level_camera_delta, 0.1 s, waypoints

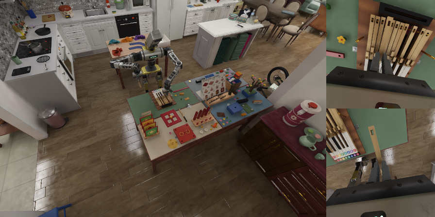R -268 1126 1256, 0 100 0, -94 0 -35, 8. L 81 1315 1209, 0 100 0, -91 0 -42, 8. Base. Camera 1407, 2 80 60, 100 -3 0

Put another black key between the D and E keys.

R500500500500500500492 L500505500500500500492 B500500500
